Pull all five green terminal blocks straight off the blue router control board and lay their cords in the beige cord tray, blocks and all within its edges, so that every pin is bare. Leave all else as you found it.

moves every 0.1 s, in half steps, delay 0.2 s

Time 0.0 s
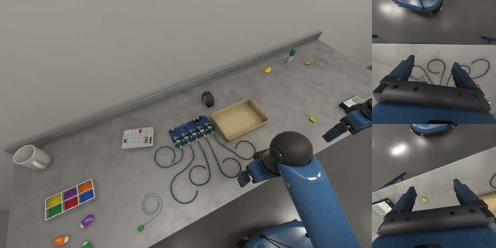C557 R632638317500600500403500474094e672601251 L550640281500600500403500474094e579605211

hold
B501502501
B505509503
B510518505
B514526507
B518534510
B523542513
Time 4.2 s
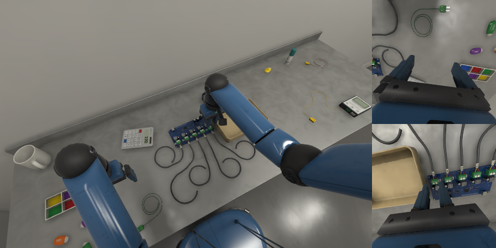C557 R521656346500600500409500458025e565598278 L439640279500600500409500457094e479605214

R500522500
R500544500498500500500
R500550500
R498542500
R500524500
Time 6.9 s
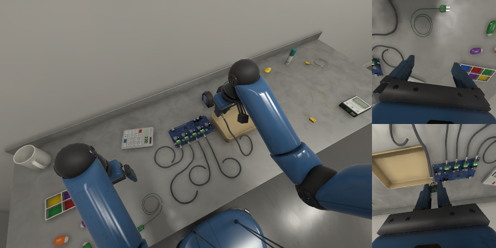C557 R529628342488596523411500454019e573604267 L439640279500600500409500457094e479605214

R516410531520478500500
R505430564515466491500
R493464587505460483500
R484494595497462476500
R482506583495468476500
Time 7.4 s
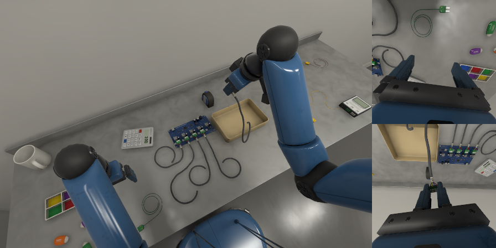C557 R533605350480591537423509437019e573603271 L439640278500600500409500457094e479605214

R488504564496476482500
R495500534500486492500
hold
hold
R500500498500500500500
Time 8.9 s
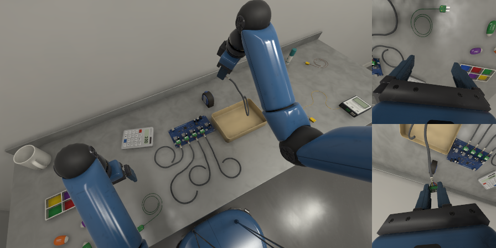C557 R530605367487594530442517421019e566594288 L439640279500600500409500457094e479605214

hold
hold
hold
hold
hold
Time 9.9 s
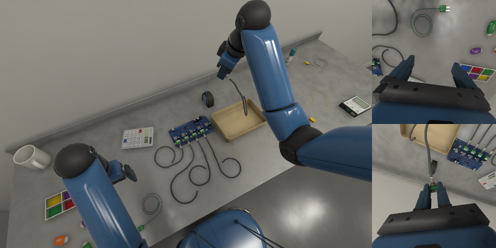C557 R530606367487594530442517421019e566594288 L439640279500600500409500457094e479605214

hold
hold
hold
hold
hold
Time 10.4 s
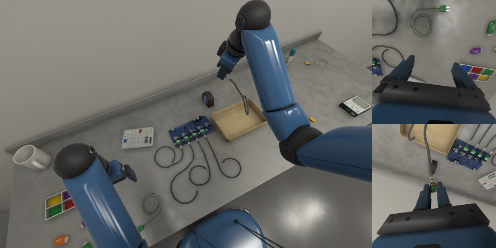C557 R530606367487594530442517421019e566594288 L439640279500600500409500457094e479605214

hold
hold
hold
R504530497495496497500
R505564493489492494500
R507584486486486491500
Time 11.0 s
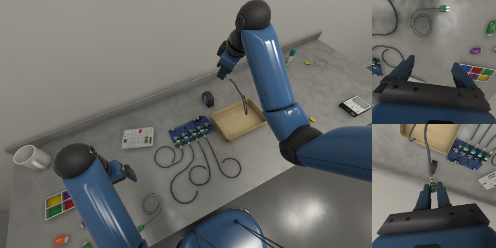C557 R530606367487595530442517420019e566594288 L439640279500600500409500457094e479605214

R513594481487480488500
R518598478487480488500
R520598476485482489500
R518596476486490491500
R516596476484500493500
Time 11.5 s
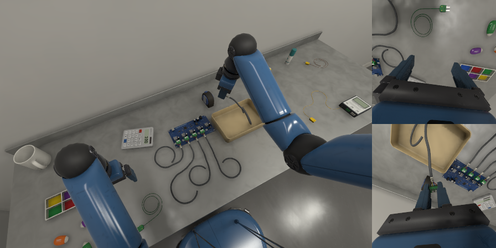C557 R533631362493599515456511411019e568597284 L439640279500600500409500457094e479605214

R513592481484518493500
R510586488487534495500
R505574495491542498500
R502562500496544499500
R500552500498536498500
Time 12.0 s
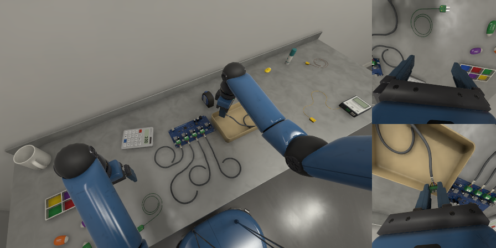C557 R536657357500600501444501417019e569597283 L439640279500600500409500457094e479605214

R498542502500524500515
R498524502
R500508500500504500500
hold
hold
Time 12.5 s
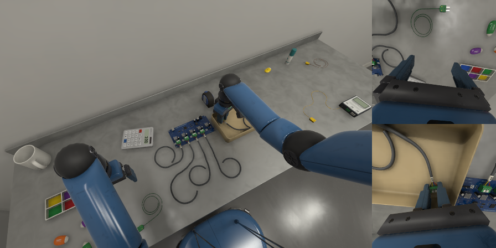C557 R536668358501600499426500433021e568595286 L439640279500600500409500457094e479605214

hold
hold
hold
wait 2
R502498500
hold
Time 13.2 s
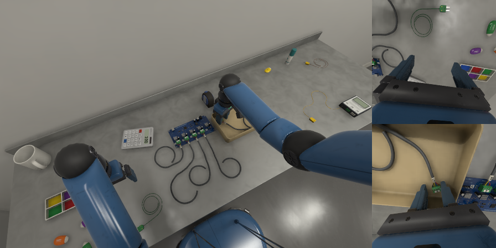C557 R536668358501600499426500433034e568595286 L439640279500600500409500457094e479605214

hold
hold
R500470500
R498440498
R488422490500504500500
R471420479500510500496
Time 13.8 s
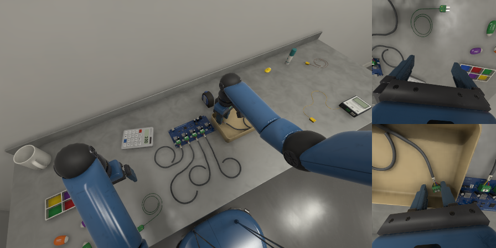C557 R537666358501600499426500433034e568596286 L439640279500600500409500457094e479605214

R443448462500520500500
R420486445500528500494
R410508438500530500500
R417518443500528502500
R445534462500520502500
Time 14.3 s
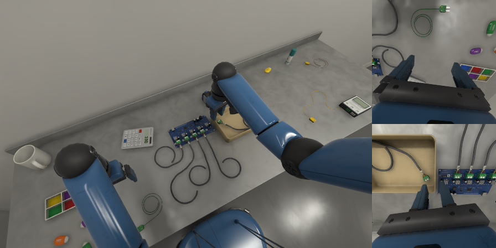C557 R525651350501600500417500444028e565597281 L439640279500600500410500457094e479605214

R474546483500510502500
R493532495
hold
hold
hold
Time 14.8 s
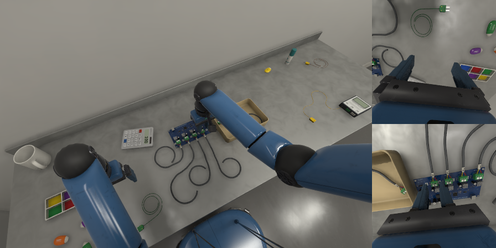C557 R512659341500600500409500458028e561597278 L439640279500600500409500457094e479605214

R498514498
R498530498
R500534498498500500500
R500530500
R500518500
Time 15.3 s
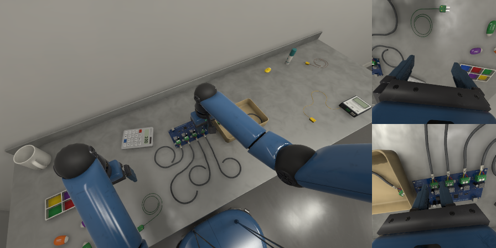C557 R512662341500600500409500458028e561597278 L439640278500600500410500457094e479605214

R502504500
hold
R500498500500500500472
R500500498
hold
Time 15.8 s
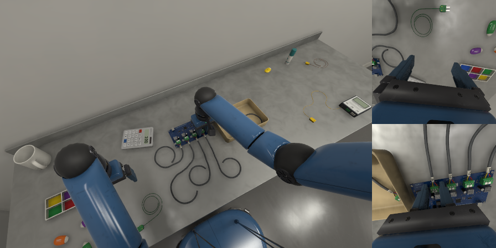C557 R512667341499600500409499458028e561597279 L439640279500600500409500457094e479605214

hold
hold
hold
R502486500
R502472500
R500446500
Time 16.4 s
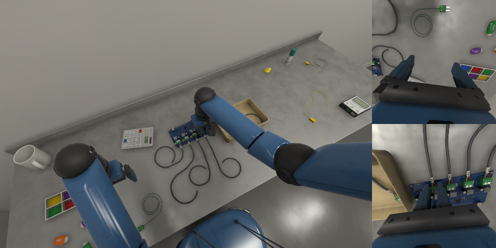C557 R512667341499600500409499458019e561597278 L439640279500600500410500457094e479605214

R504422499504504501500
R526412497509516506500
R546406497515526513500
R557402499520534518500
R564404502520538518500
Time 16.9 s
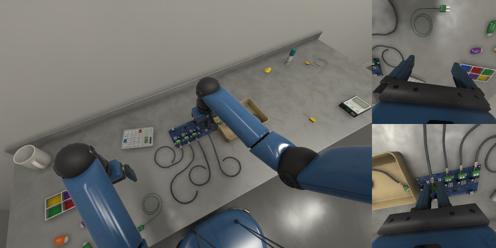C557 R514652341497600503407499463019e564599276 L439640278500600500409500457094e479605214

R566404501520538518500
R566402501522538520500
R566400501522540520500
R569402507520540518500
R576410522518544517500
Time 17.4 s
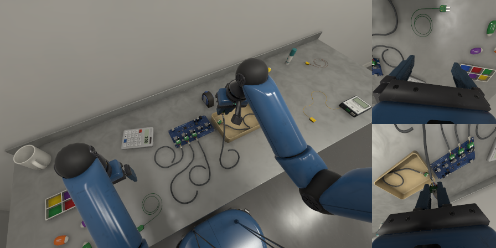C557 R531625341484595526401485494019e576605263 L439640279500600500409500457094e479605214

R581424537511546516500
R581446559505546513500
R579468578498546511500
R575488591491544506500
R568500594487540505500
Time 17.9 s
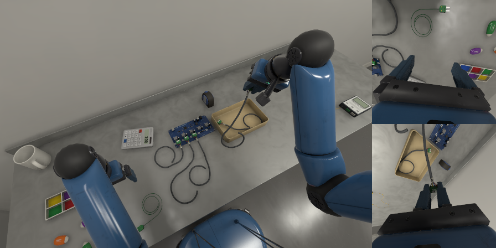C557 R552603349484588545410468530019e579605266 L439640278500600500409500457094e479605214

R557504580489534504500
R545504562490526502500
R525502534494514501500
hold
hold
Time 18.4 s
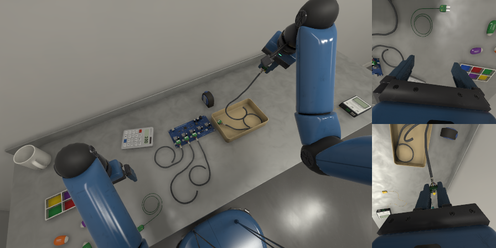C557 R569603371495592539428470562019e580598285 L439640279500600500409500457094e479605214

R500498498
hold
hold
hold
hold
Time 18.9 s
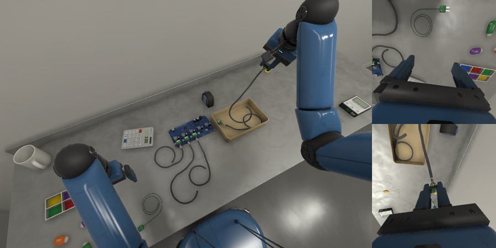C557 R570602372495592539429470563019e581597286 L439640278500600500409500457094e479605214

hold
hold
hold
hold
hold
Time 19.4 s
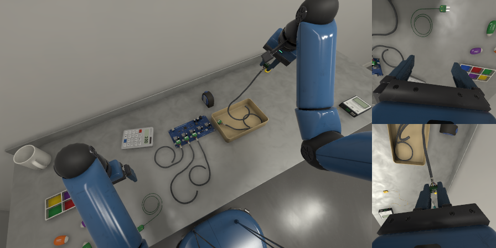C557 R570603372495592539429470563019e581597286 L439640279500600500409500457094e479605214

hold
hold
hold
hold
hold
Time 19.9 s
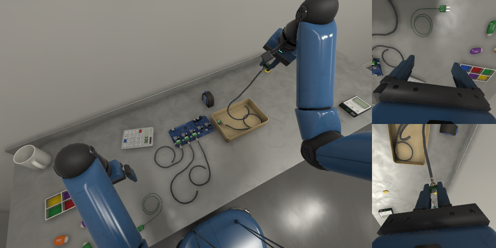C557 R570603372495592539429470563019e581597286 L439640279500600500409500457094e479605214

hold
hold
hold
hold
hold
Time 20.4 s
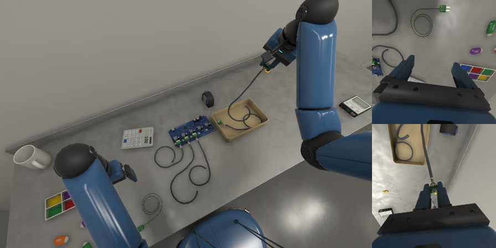C557 R570603372495592539429470563019e581597286 L439640279500600500409500457094e479605214

hold
R498530500494500499500
R498564500487500498500
R498588498483500497500
R498598498479500498500
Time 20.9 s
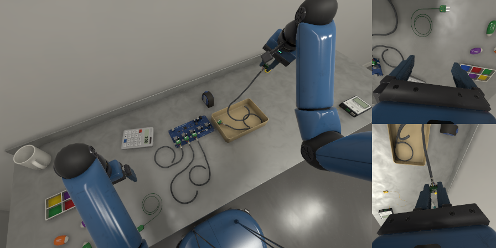C557 R570605372495593537429471564019e581597286 L439640278500600500409500457094e479605214

R498602498479502498500
R498600498479506498500
R498600498480510500500
R500600498480516500500
R504594497482522500500
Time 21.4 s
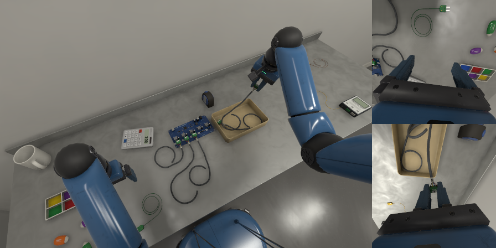C557 R569632372498598518430486570019e580598285 L439640279500600500409500457094e479605214

R505588497484526499500
R508578498488530500500
R510570498494530499500
R508558498498522500500
R504544497500512500515
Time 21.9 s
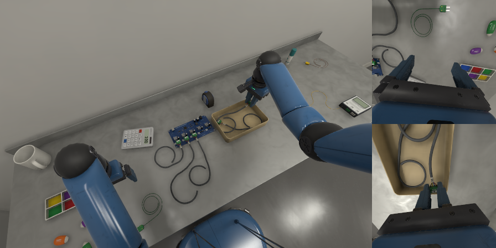C557 R570658372500600501447499585019e580594291 L439640279500600500409500457094e479605214

R500524500500506500500
hold
hold
hold
R502502498
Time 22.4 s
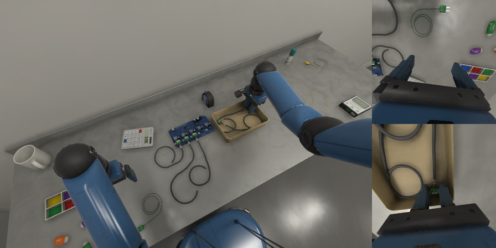C557 R571668372500600500457500590034e580593294 L439640278500600500410500457094e479605214

hold
hold
hold
R500470500
R498438498500498500500
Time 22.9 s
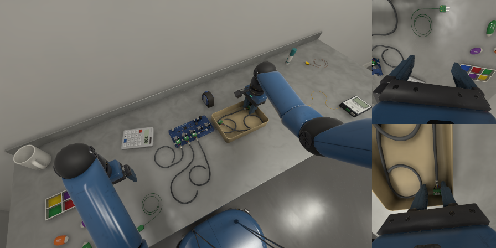C557 R571668371500600500457500590034e580593294 L439640278500600500410500457094e479605214

R484420491502488500500
R465422480500478500500
R443450471500464500500
R427482464500452500497
R420500459498448500500
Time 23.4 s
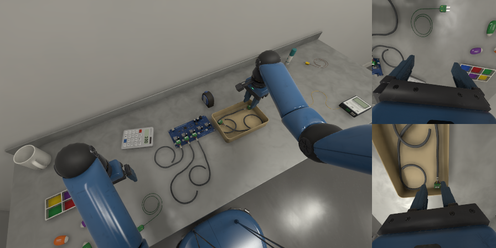C557 R567653369500600501450500586034e579595290 L439640279500600500409500457094e479605214

R419502461498446500500
R420504459500446500500
R422502458500448500500
R422500458500448500500
R420502459498448500500
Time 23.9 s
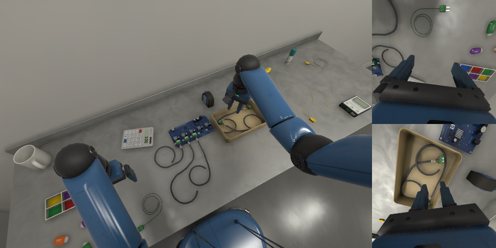C557 R546651359500600501415500552031e573598283 L439640279500600500409500457094e479605214

R421502461498448500500
R421502461500448502497
R423502460500448502500
R422502458500448500500
R423504460500448500500
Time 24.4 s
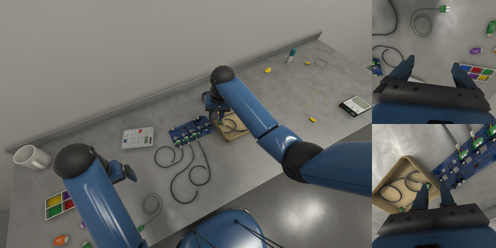C557 R524652348500600501400500505031e565598279 L439640279500600500409500457094e479605214

R425510462498452500500
R448530474498466500500
R473544487500482502500
R489532494500492502500
hold
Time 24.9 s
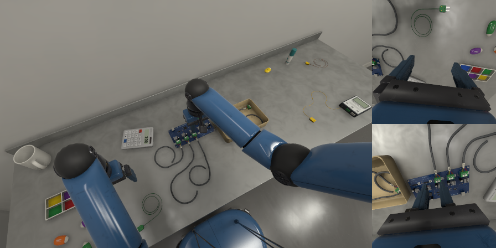C557 R505655338501600500408501461028e557596278 L439640278500600500410500457094e479605214

hold
hold
R500514500
R500530500500502500500
R500534500
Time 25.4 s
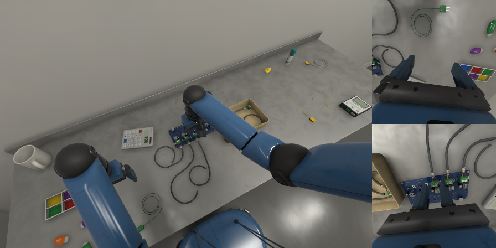C557 R503659337500600500409500458028e557596278 L439640279500600500409500457094e479605214

R500528500
R500516500
hold
hold
R502500498500500500472
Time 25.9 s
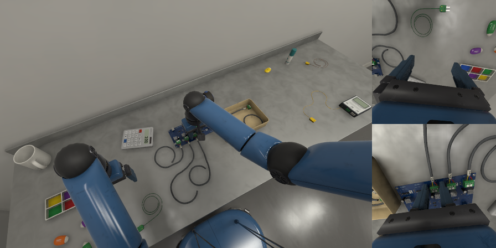C557 R503667337500600500409500459028e556595279 L439640279500600500409500457094e479605214

hold
hold
hold
hold
hold
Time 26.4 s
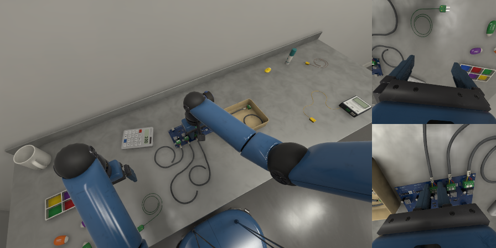C557 R503667337500600500409500458019e556595278 L439640278500600500410500457094e479605214

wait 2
R502486502
R502470502
R500442500
R500416500504498501500
R500402492512488508500
R498386488519480514500
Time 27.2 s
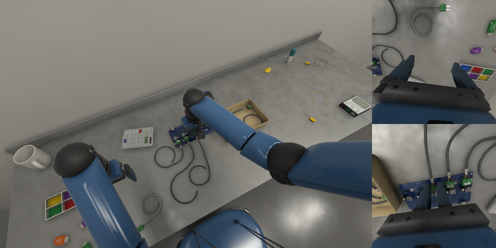C557 R503661338500600500409500459019e557596278 L438640279500600500409500457094e479605214

R495380485524476516500
R493380485528474517500
R495380487528472517500
R500380490527468515500
R510390500526462509500
